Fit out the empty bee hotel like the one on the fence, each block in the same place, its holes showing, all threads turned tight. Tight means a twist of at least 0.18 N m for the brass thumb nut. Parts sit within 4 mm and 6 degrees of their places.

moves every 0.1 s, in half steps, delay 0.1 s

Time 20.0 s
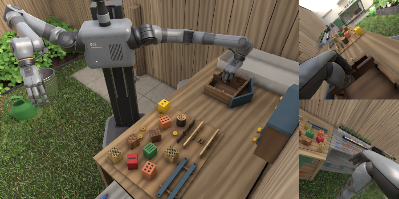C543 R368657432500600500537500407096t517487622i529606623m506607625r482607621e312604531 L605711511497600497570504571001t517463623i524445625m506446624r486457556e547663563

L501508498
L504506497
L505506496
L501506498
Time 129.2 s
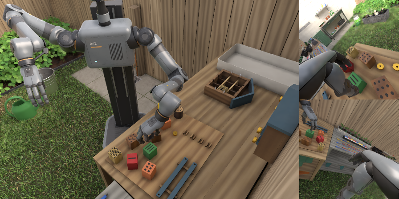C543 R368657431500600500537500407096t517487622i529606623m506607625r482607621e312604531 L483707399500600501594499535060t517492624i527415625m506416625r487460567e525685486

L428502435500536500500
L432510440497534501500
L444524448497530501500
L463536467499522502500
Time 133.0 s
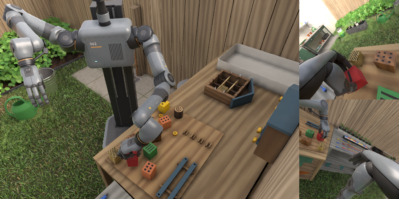C543 R368657431500600500537500407096t517487622i529606623m506607625r482607621e312604531 L466710384501600500600499505041t516483623i526426624m506426625r487459558e508674467

L521408520500486500500
L544426541500476500500
L562454558502468501500
L575480569502464501500
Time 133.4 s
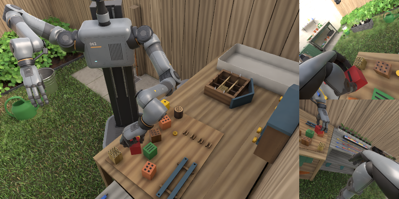C543 R368657431500600500537500407096t517487622i529606623m506607625r482607621e312604531 L474694392500600500598500522041t516483623i526426624m506426625r487458557e519677474

L578496570502464501500
L577502572502466501500
L577502572502466501500
L578502570501464498500
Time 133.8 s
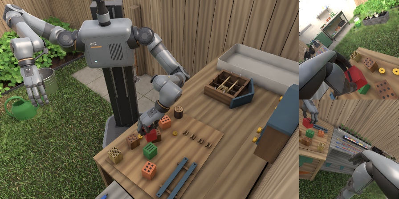C543 R368657431500600500537500407096t517487622i529606623m506607625r482607621e312604531 L491694407500600500588500547041t516483623i526426624m506426625r487458557e532685493

L578502570501464498500e535526593
L578502570502464501500
L578502570502466501500
L580502571503464499500t506461488m500520493r500499499
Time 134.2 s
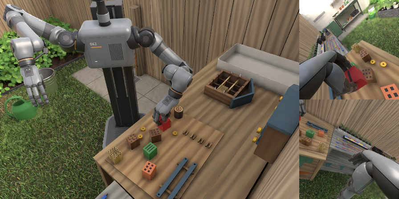C543 R368657431500600500537500407096t517487622i529606623m506607625r482607621e312604531 L508694423500600500573500569041t516483623i526426624m506426625r487458557e538689513

L578500570503464499500
L578500570502464501500
L577502568500466500500e488516579
L579502569500464500500e481516576
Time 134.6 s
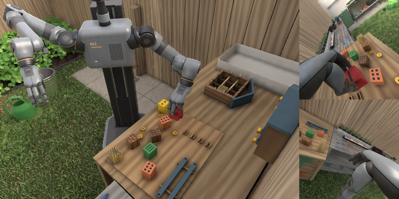C543 R368657432500600500537500407096t517487622i529606623m506607625r482607621e312604531 L525694439500600500552500586041t517483623i526426624m506426625r486457556e538692533

L579502569502464501500e479512570
L581502570503464499500e479508566
L579502569503466499500
L579502569500466500500
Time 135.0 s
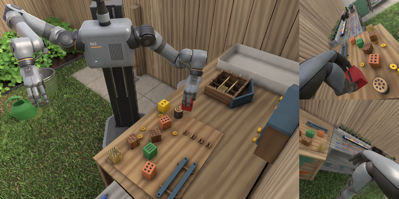C543 R368657432500600500537500407096t517487622i529606623m506607625r482607621e312604531 L542694454500600500527500596041t517483623i526426624m506426625r486457556e533695547

L581500570500464500500
L579500569502464501500
L579500569503464499500
L579500569501464498500
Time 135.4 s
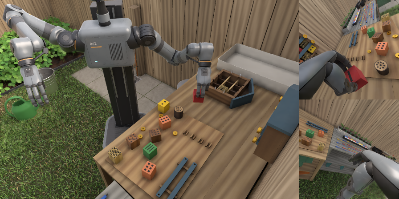C543 R368657432500600500537500407096t517487622i529606623m506607625r482607621e312604531 L559694470499600500500500600041t517483623i526426624m506426625r486457556e527695557

L577500568500464500500
L579502569502464501500
L579500569503466499500
L579500569501466498500
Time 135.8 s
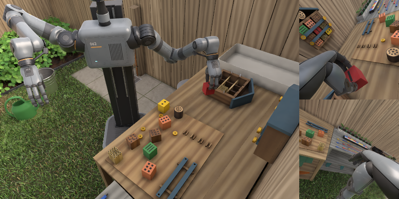C543 R368657431500600500537500407096t517487622i529606623m506607625r482607621e312604531 L576694485499600501473499596041t517483623i526426624m506426625r486457556e524695563

L579500569500464500500
L579500569500464500500
L579500569501464498500
L580500567501464498500
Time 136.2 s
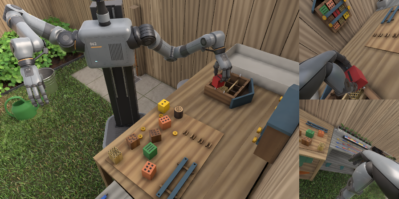C543 R368657432500600500537500407096t517487622i529606623m506607625r482607621e312604531 L593694501499600500449499586041t517483623i526426624m506426625r486457556e523694566

L578502566500464500500
L569516561500466500500
L557532550501472498500
L537542533501480498500
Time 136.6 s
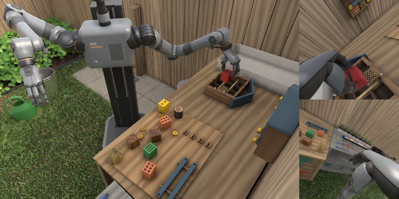C543 R368657432500600500537500407096t517487622i529606623m506607625r482607621e312604531 L608697514498600500429499571041t517483623i526426624m506426625r486457556e524692567

L518542514501490498500
L505526503501496498500
L500508500
hold
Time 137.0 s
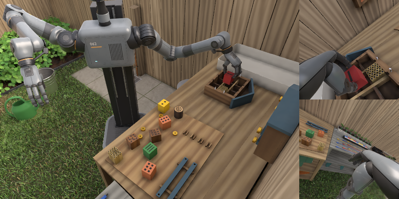C543 R368657431500600500537500407096t517487622i529606623m506607625r482607621e312604531 L611703517499600500426499567041t517483623i526426624m506426625r486457556e522694567

L498500499
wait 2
L500502500
L501504498502502501500t503461488
L503508499
